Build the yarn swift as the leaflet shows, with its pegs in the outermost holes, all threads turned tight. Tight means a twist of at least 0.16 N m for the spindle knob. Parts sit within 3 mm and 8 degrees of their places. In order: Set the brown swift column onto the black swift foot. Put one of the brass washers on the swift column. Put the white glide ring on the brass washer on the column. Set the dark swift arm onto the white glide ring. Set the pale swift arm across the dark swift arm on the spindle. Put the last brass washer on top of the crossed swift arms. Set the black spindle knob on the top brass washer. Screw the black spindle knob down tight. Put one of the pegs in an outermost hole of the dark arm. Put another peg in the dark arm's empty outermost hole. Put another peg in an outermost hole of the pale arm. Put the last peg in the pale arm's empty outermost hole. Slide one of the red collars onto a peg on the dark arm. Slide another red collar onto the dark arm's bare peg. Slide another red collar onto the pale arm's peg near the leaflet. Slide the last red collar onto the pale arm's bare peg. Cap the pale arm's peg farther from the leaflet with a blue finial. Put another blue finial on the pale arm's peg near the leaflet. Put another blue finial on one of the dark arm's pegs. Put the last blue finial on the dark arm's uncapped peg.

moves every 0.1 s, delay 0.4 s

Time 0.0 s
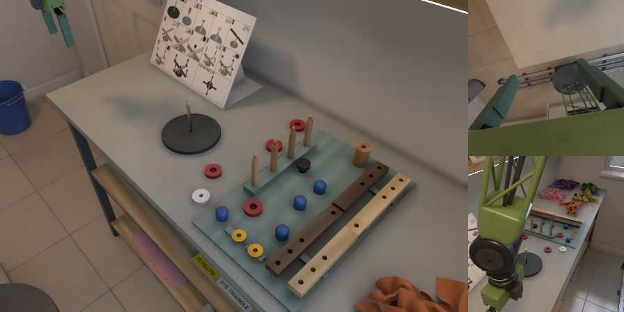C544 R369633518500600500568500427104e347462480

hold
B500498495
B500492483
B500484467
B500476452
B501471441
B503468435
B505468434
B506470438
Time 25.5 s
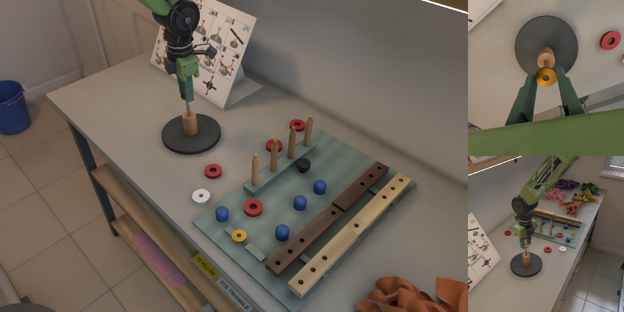C544 R463660476501600501546500411033e401510428

R500505500
R500511499
R501514499
R500512500
R500508500
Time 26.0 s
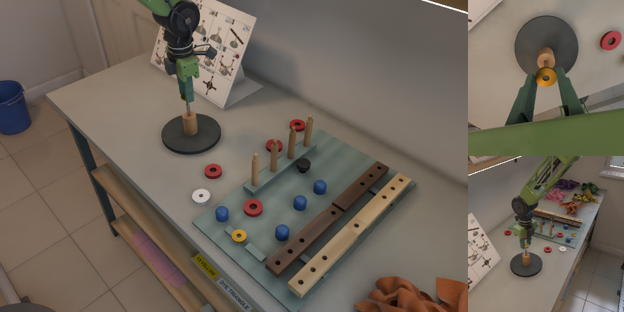C544 R463661476501600501546500411033e402511429

R500504500
hold
hold
R500510500
R500519500
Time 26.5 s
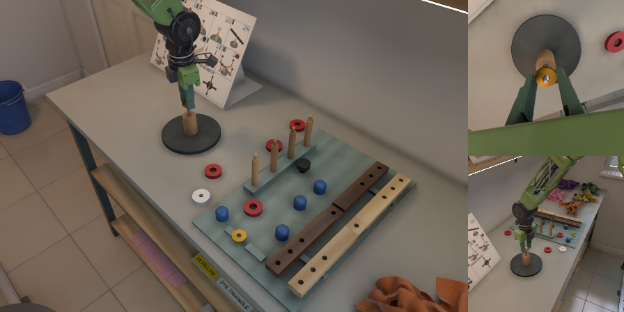C544 R463666476501600501546500411033e405514431

R500520500
R500515500
R500509500
R500505500500500500510
R500501500500500500505
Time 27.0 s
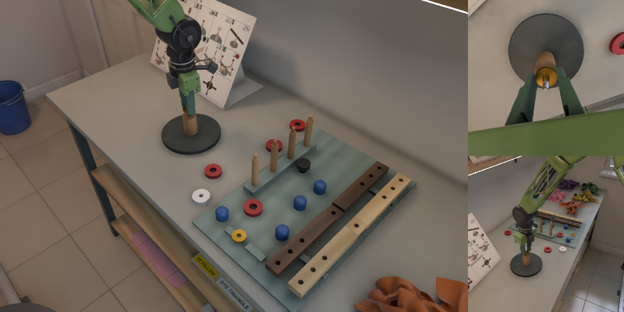C544 R463672476500600500546500411033e406516432

hold
hold
hold
hold
R500491500
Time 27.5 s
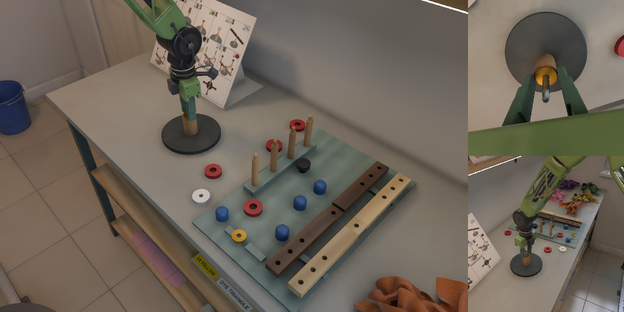C544 R463675476501600501546500411038e409519434

R499483498500502500520
R494482489500504500500
R490489479500506500500
R490498466500508500500
R493505457500508500500
R499509452500508500500
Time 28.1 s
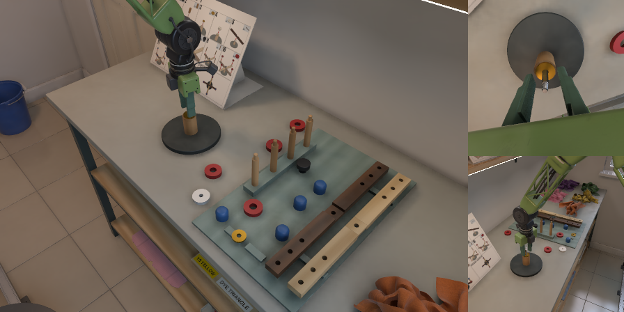C544 R462670474501600501544500410048e406515431

R505510452499509500500
R511509452499511501500
R514509453500512501500
R516509453500511500500
R518509455499510500500
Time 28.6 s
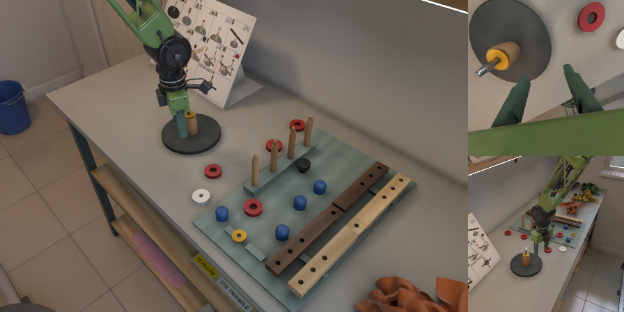C544 R459672453501600501530500405058e406510421

R519510456499510500500
R519511457500510500500
R516514464500509500500
R513516474500507500500
R507514487499504500500
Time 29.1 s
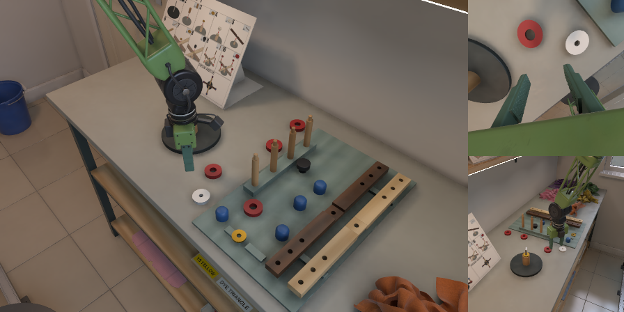C544 R468677427500600500510500400058e416512407

R502509496499502500500
R500504500
hold
R500500500
hold
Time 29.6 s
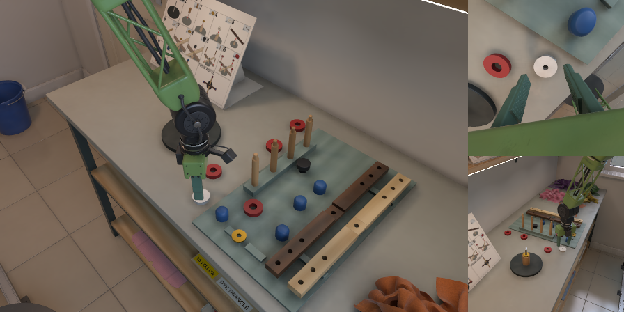C544 R474684413500600500497500400058e426517397

R500501500
R500508501
R499516501
R499518501
R500515501
R500511500
R500508500
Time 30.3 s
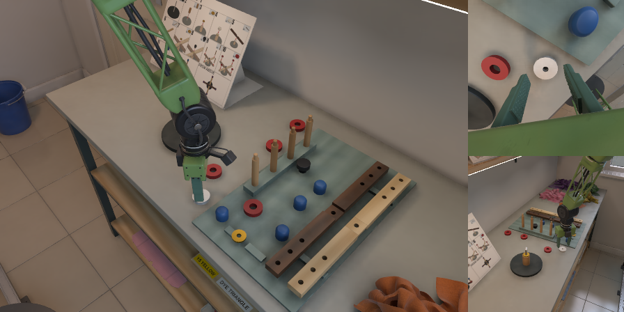C544 R474687413500600500496500400058e429520398

hold
R500502500
R500501500500500500483
hold
hold
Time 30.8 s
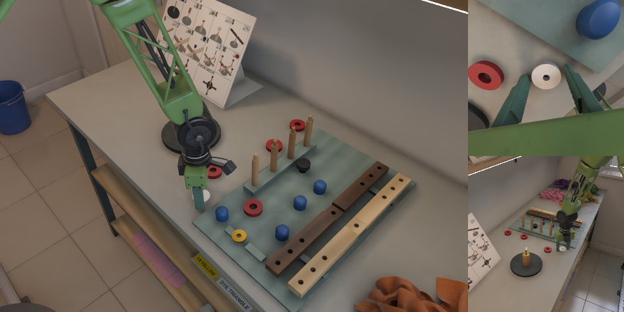C544 R474694413500600500496500400058e432524400

hold
hold
R500500500500501500495
hold
hold
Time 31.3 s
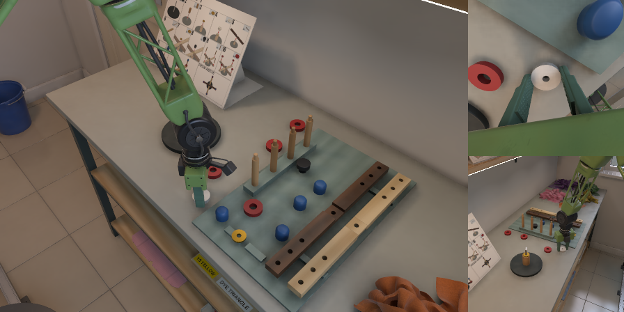C544 R474694413500600500496500400045e433524400

R500491500500499500500
R499480503500498500500
R496471515500495500500
R495469528500492500500
R493470537500492500500
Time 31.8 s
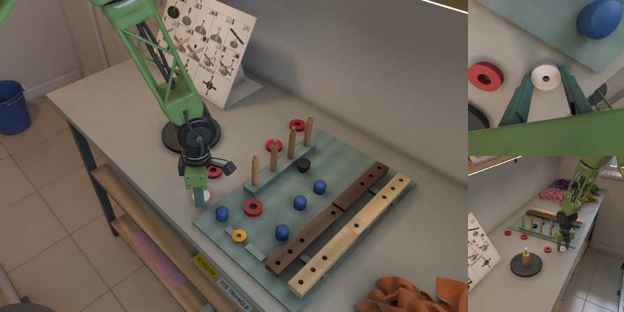C544 R474693413500600500496500400045e432523399

R493472541500492500500
R492474543500491500500
R492474543500491500500
R492473543501491500500
R493474543501492500500
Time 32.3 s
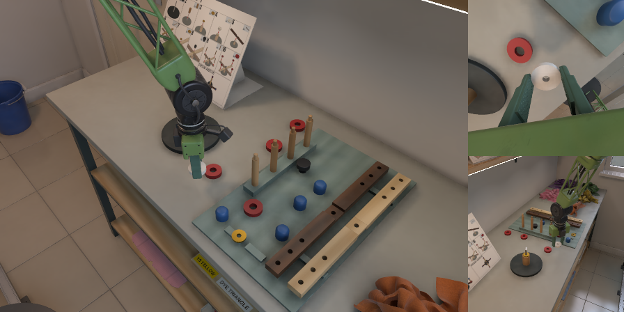C544 R472678427500600500508500400045e421514404

R492474543500492500500
R492475544500491501500
R492476544500490501500
R492479542500489500500
R493491536501490500500
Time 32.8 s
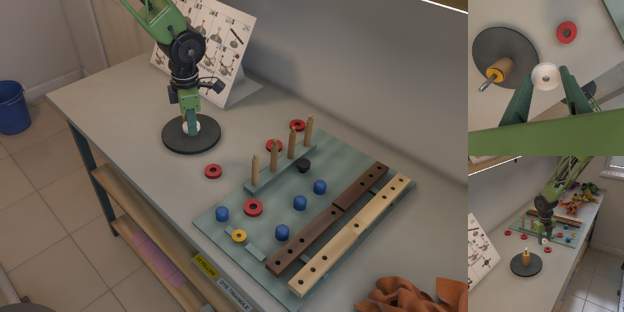C544 R467663451500600500524500403045e408508414

R495504528501492500500
R498513516500495500500
R499515507500497500500
R500511501501498500500
hold
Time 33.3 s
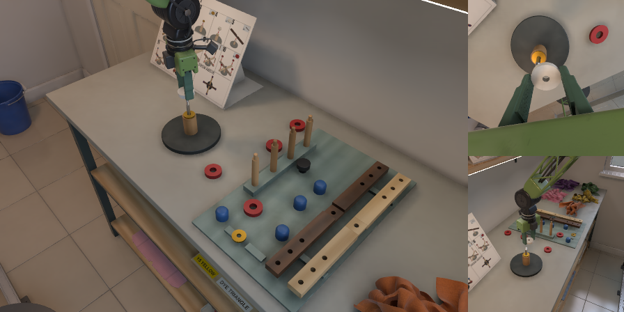C544 R463654473500600500542500409045e399507424

R500500499
hold
hold
hold
R500505500
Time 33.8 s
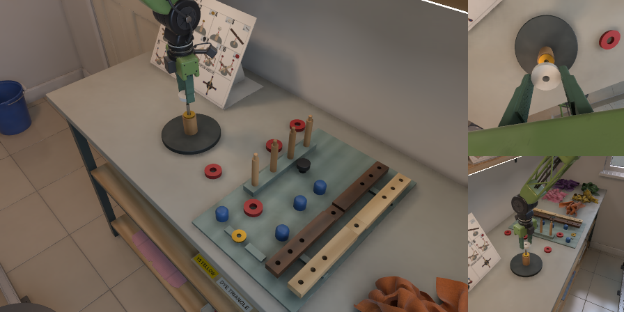C544 R463659476500600500546500411045e401510428

R500509500
R500511500
R499511500
R500510500
R500509500
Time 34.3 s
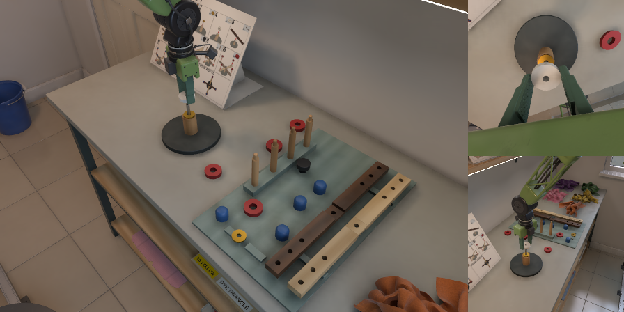C544 R463661476500600500546500411045e402511428

R500505500
R500502500
hold
hold
hold
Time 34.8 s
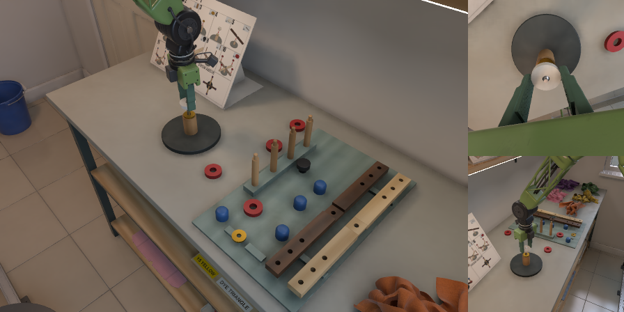C544 R463666476500600500546500411045e405514431

R500509500
R500517500
R500518500
R500513500
R500507500
R500503500500500500513
R500500500
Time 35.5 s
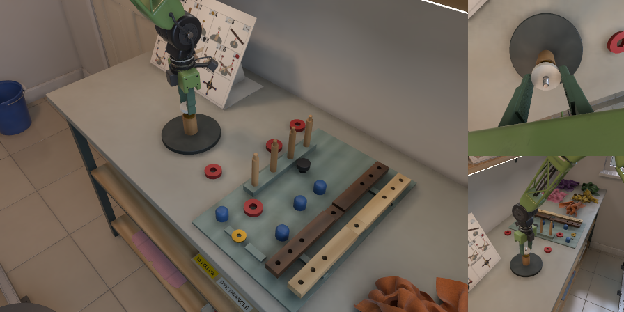C544 R463671476500600500546500411045e407517433

hold
hold
R500500500
hold
hold
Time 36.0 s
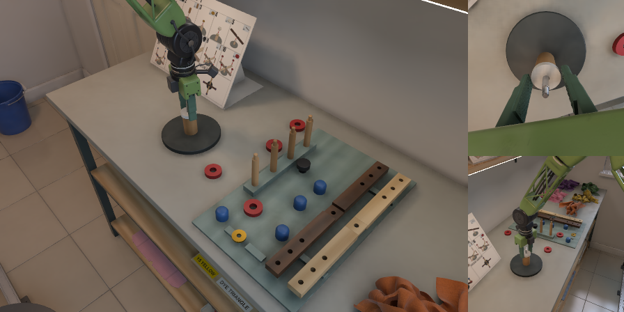C544 R463674476500600500546500411056e408518433

hold
R500488500
R501475499500499500500
R505461495500498500500
R512455491500497500486
R521457484500497500500
R530465477500497500500
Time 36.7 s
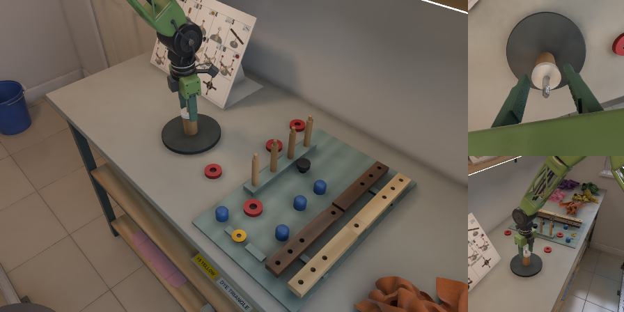C544 R463672476500600500546500411058e407517433

R538479472500496500500
R541490469500496500500
R543499468499497500500
R543504467499497500500
R543507467500497499500
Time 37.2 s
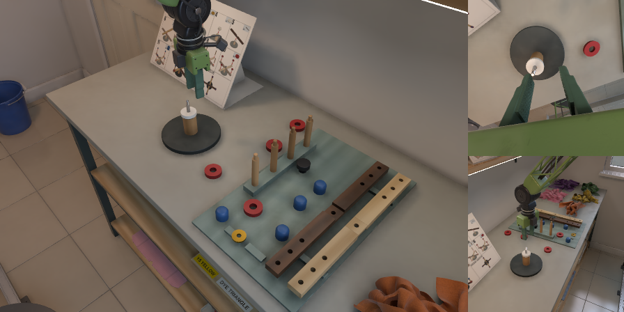C544 R472650469500600501551500414044e403508421

R543507467500497499500
R543508468500498500500
R543508468500498500500
R543508467500497499500
R543507467500497499500
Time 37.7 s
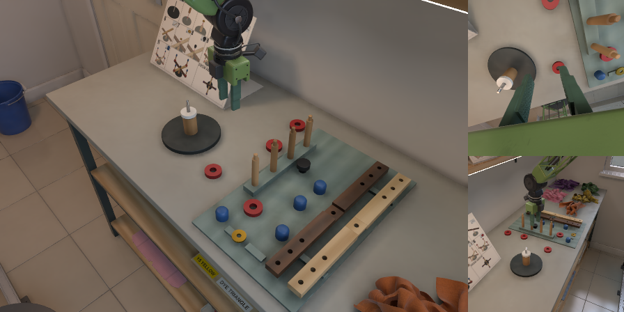C544 R495649451500600500556500417044e415512411

R543507467500498500500
R543508468500498500500
R543508468500497499500
R543508468500497499500
R542510467500497499500
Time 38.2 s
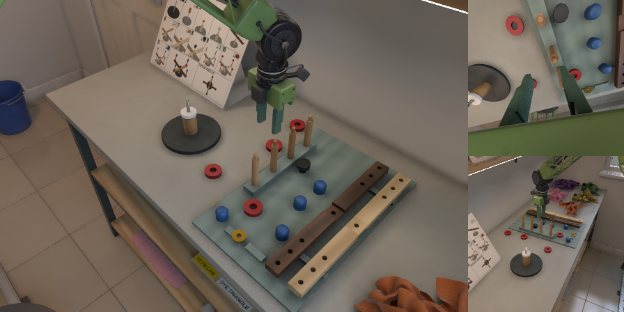C544 R519653432500600501561500420044e431522401

R542514468500497499500
R539520470500497500500
R535528473500497500500
R526537481500497499500
R517541488500498499500
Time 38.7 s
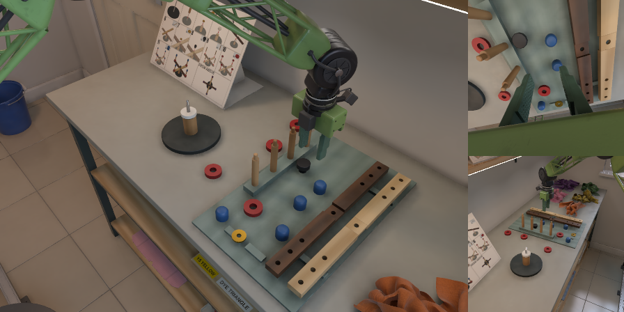C544 R543658414500600501565501424044e446536391

R508531495
R502517499499499499500
R499504500
R500501500500500500500
R500501500
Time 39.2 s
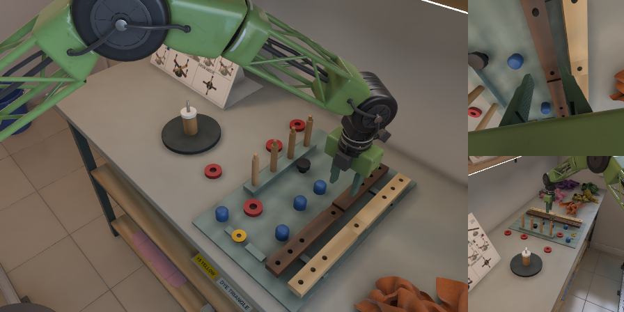C544 R560674401500600501569501427044e460555384

hold
hold
hold
R500507500
R500515500
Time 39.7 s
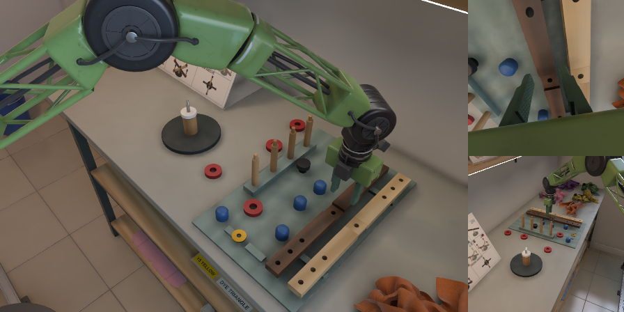C544 R560679400500600501569500428044e462557384

R500521500
R500521500
R500517500
R500512500
R500507500
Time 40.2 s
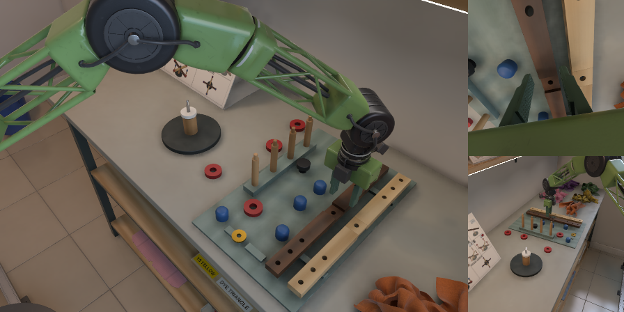C544 R560684401500600500569500428044e463560385

hold
hold
R500500500499500500484
hold
hold
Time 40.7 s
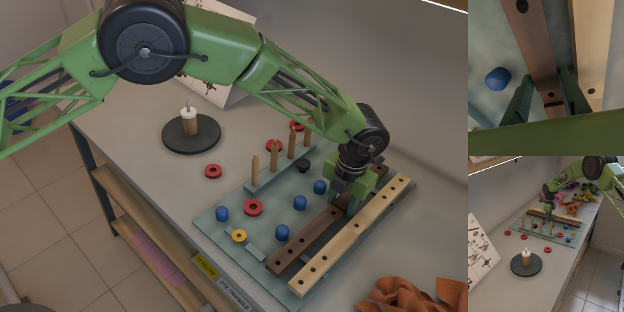C544 R560690401500600500569500428044e465563385

hold
hold
hold
R499488500500501500490
R499474501500503500500
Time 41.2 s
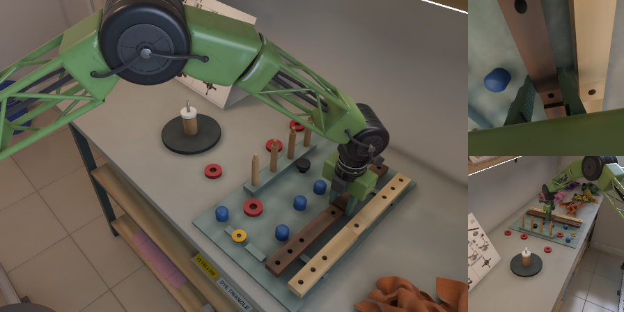C544 R560691401500600500569500428035e465564385

R495459504500505500500
R490453508500507501500
R482452514500508501500
R475457520500508500500
R469466526500510500500
R464474530500512500500
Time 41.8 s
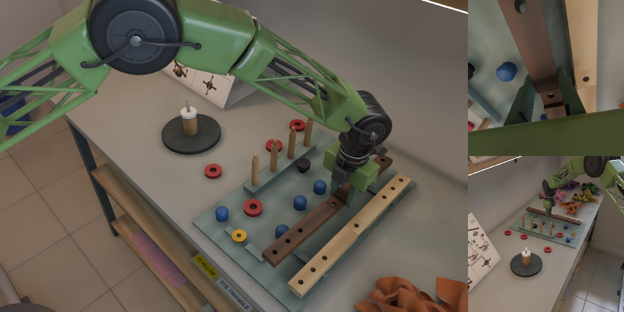C544 R559678402500600500565500424035e460554386

R461484533500511501500
R459489534500509501500
R459492534500508501500
R458494534500508501500
R458495534500508500500
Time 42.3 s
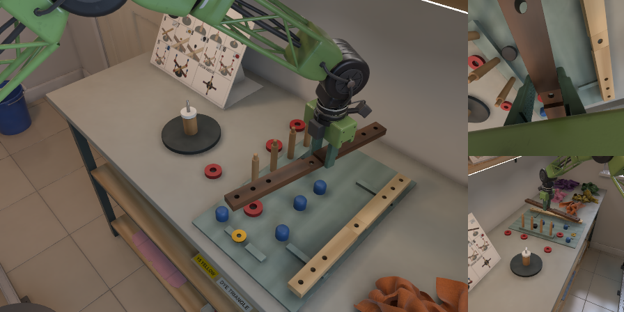C544 R545660414501600500550500414035e447538391

R458494535500507500500
R458493535500507501500
R459494534500508501500
R459494534500508501500
R458494534500508501500
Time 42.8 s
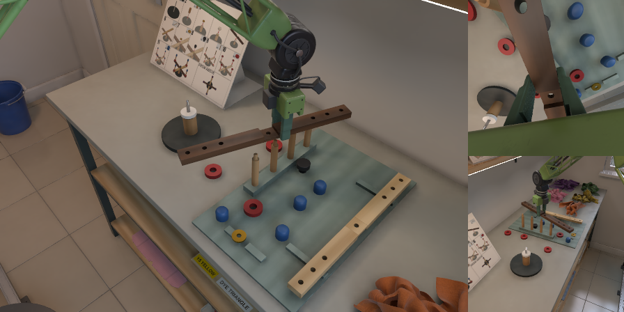C544 R519655435501600500533500406035e430523404

R458495535500508501500
R458495534500508501500
R458496534500508500500
R460498534500509500500
R463506531500509501500
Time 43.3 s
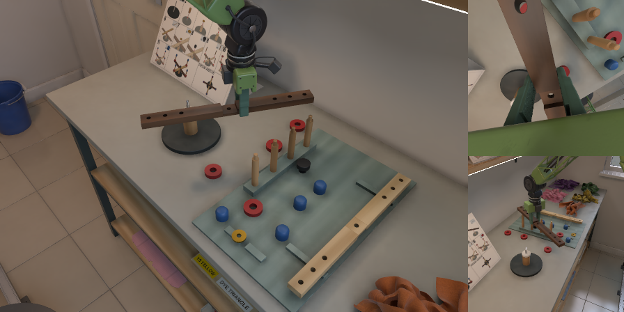C544 R499653452500600500520500402035e418516413

R470516525500508501500
R482520515500505501500
R492518506500503501500
R498512501500502500500
R499504500
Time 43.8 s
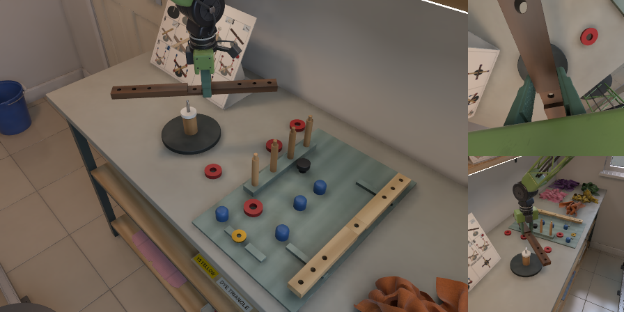C544 R475653473500600499501499400035e405511426

R500500500
hold
hold
hold
hold
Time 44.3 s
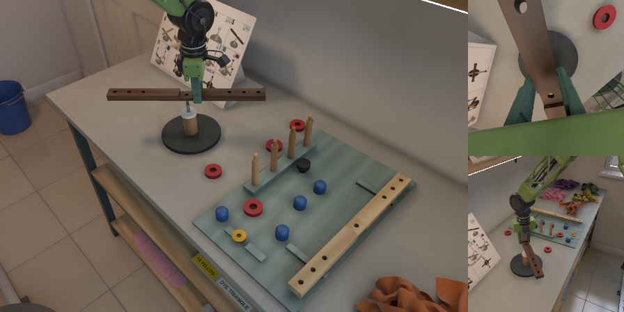C544 R471660475500600499496499400035e406514428

R500504500
R499509501
R500511501
R500510500
R500509499
R499508500
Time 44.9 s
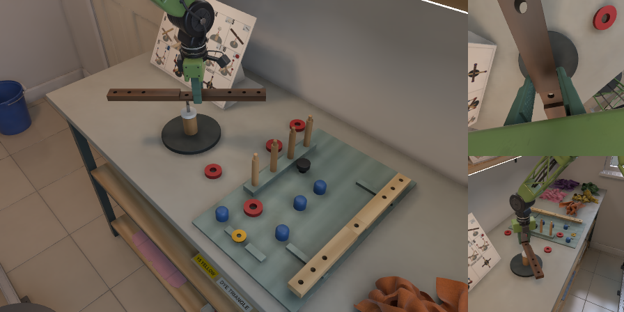C544 R471662475500600499496499400035e407515429

R499505500
R500502500
hold
hold
hold
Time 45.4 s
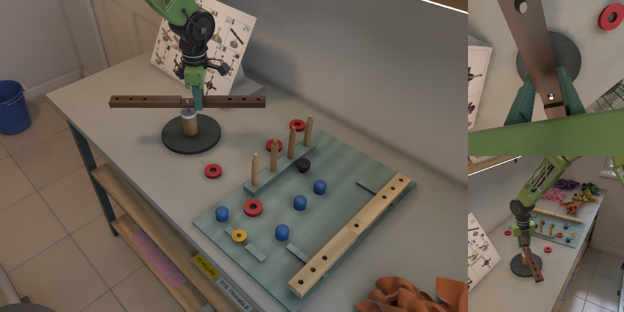C544 R471667476500600499496499400035e409517431

R500506500
R500511500
R500512500
R499508500
R500505500
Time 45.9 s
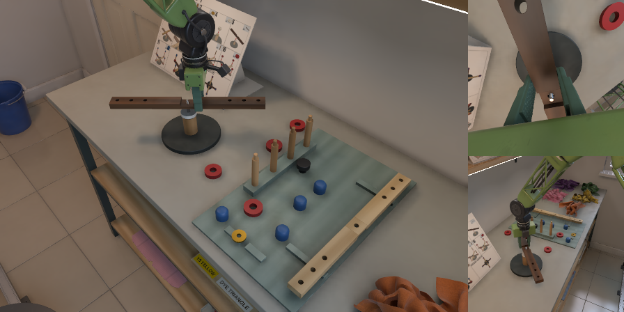C544 R471668476500600499496499400035e409517431

R500503500500500500515
hold
hold
hold
hold
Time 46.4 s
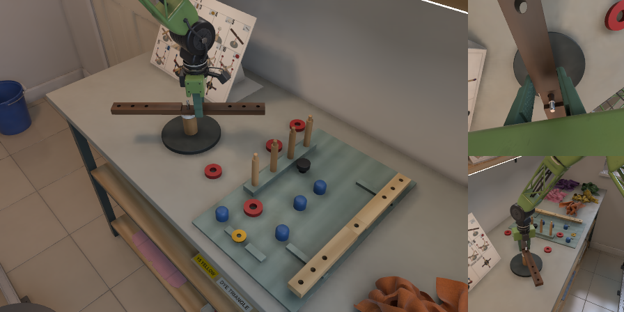C544 R471673476500600499496499400035e412520432

hold
R500489500
R501477499
R506464495501497500500
R513460489500494501500
R523464480500492500500
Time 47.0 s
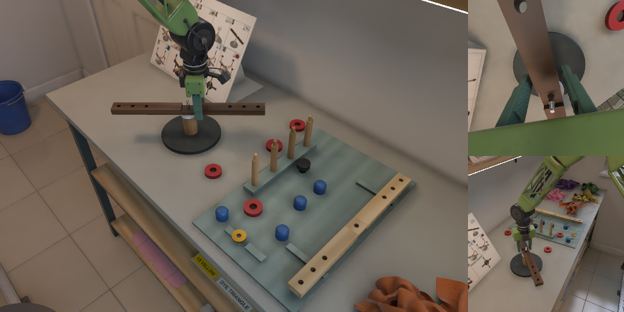C544 R471673476500600499496499400050e412520433

R532475473500491500500
R537487468500490500500
R539496467500490500500
R540501467500491500500
R540504466500492500500
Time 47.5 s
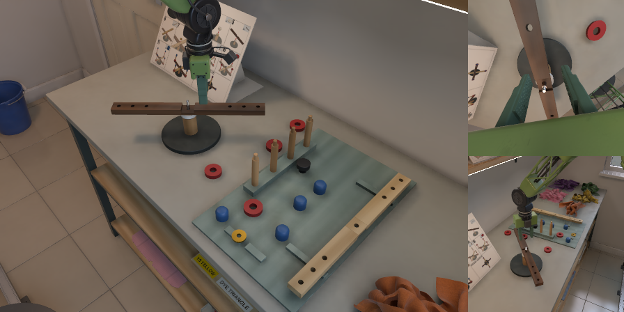C544 R479654469500600500506500400050e409512421

R540504466500493500500
R540505467500493499500
R540505467500493499500
R539504466500493500500
R540505466500493500500
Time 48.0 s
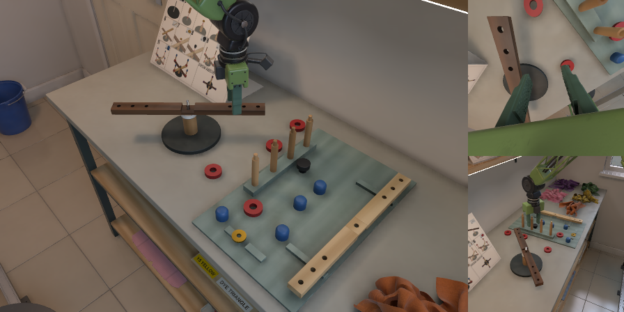C544 R500652450499600500523500403050e421517410

R540505466500493499500
R539504466500493499500
R539504467500493499500
R540505467499493500500
R540505466499494500500
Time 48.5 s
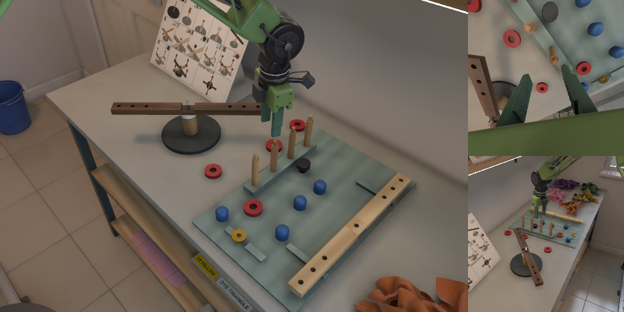C544 R523655431499600500537501407050e435526400

R540505466500493499500
R539505467500493499500
R539508467500492500500
R539512468500490500500
R537519469500490499500
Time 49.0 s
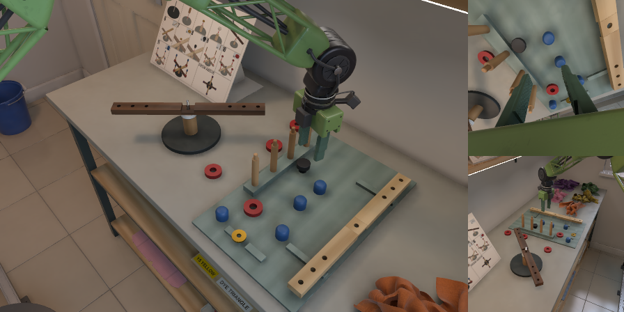C544 R545657412499600500549500413050e448538389

R532527473500492499500
R523536480500493499500
R514539488500494499500
R507528495500496500500
R502515499500498500500
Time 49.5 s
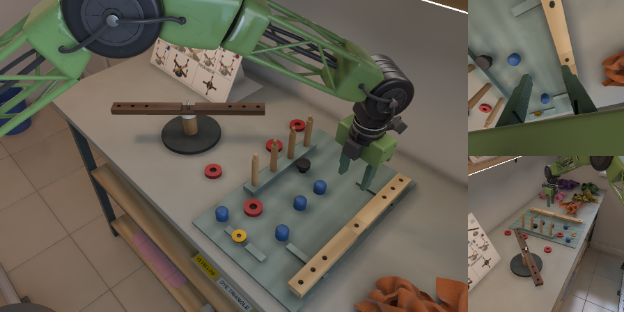C544 R566664394500600500563500422050e462557379

hold
R499500500
hold
hold
R500507500
